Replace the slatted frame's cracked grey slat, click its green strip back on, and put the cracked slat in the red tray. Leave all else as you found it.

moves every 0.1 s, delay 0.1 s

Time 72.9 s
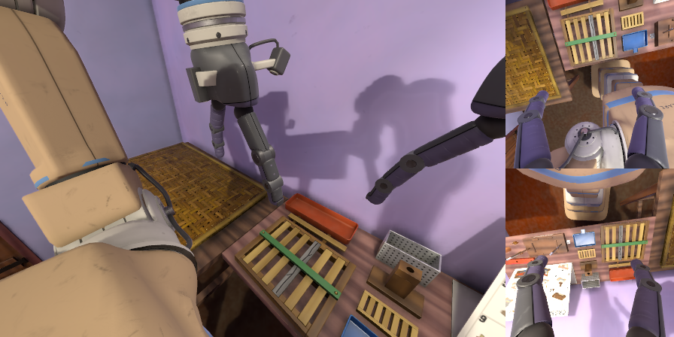C531 R544531272500600500443500582126t500426646i500574647e552487217 L494533304511599507557499418126t500575646i500426647e432481311 E555531

B537540545
B532535539
B526528531
B519519522
B511511513
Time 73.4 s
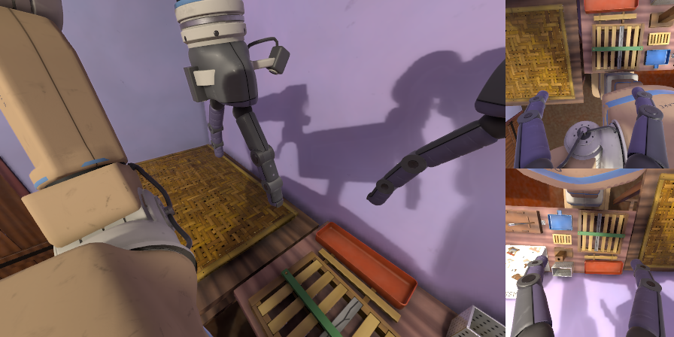C531 R544531272500600500443500582126t500426646i500574647e552486212 L494533304512599507557499418126t500575646i500426647e433480308 E555531

hold
hold
hold
hold
hold
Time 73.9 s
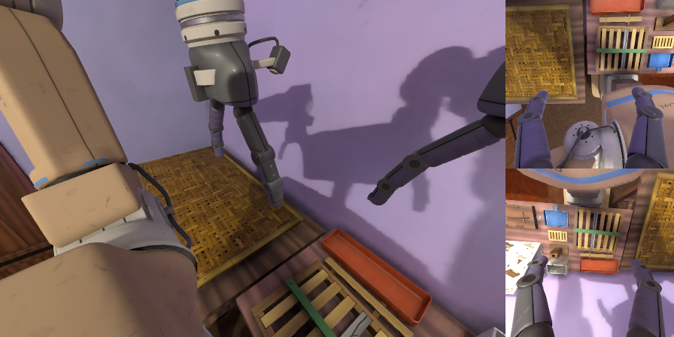C531 R544531272500600500443500582126t500426646i500574647e552487213 L494533304512599508557500418126t500575646i500426647e434481309 E555531

hold
hold
hold
hold
hold
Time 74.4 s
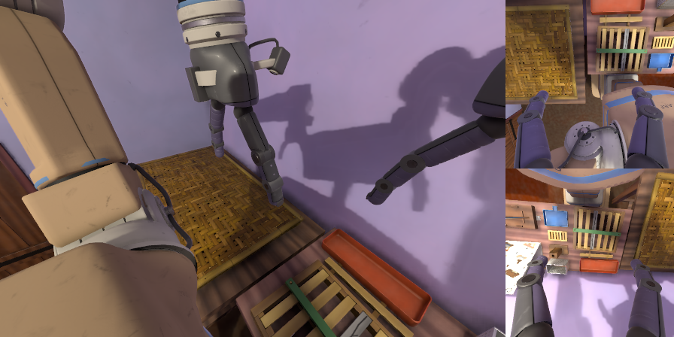C531 R544531272500600500443500582126t500426646i500574647e552487212 L494533304512599507557499418126t500575646i500426647e434481309 E555531

E493504
E471518
E438538
E407558
E387570
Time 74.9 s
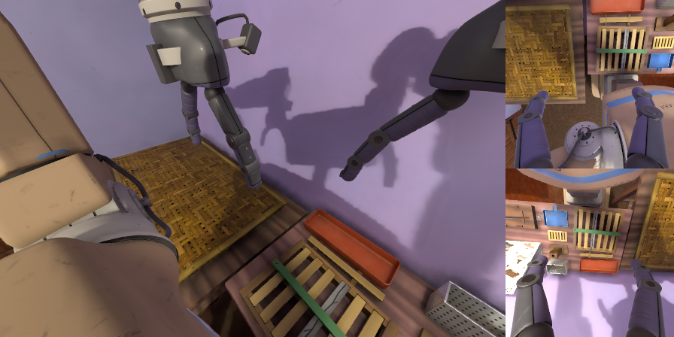C539 R534528282500600500427500568126t500426646i500574647e553484225 L479530303510599510573499431126t500575646i500426647e418478295 E543538

E386570
E404559
E438538
hold
hold
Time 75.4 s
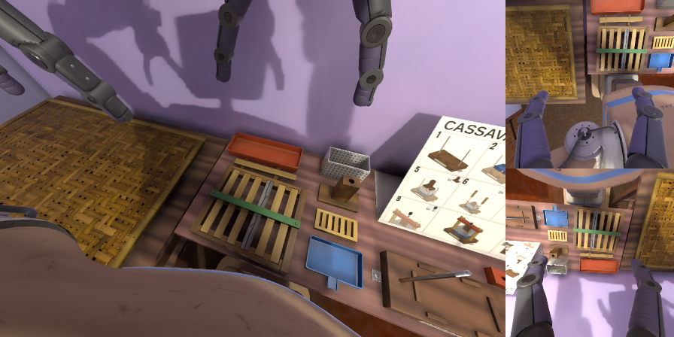C555 R506522295500600500404500529126t500426646i500574647e549478253 L447524290505599513596499471126t500575646i500426647e397472256 E517555

hold
hold
hold
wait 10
R501499498500512500500t500504500i500496500e500501502 L497498501500498498500t500496500i500505500
R501499498500525500500t500512500i500488500 L492498503501496495500t500488500i500512500
